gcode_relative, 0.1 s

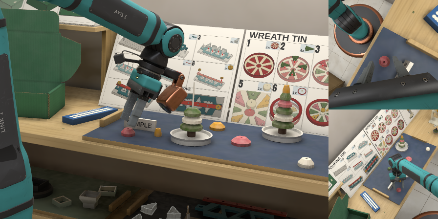R 415 -105 57, -25 29 -92, 76 65 0, 53. Camera -841 -635 432, 92 32 -25, 34 -94 4

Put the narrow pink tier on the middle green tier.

G91 G1 X-0.2 Y0.4 Z-6.0
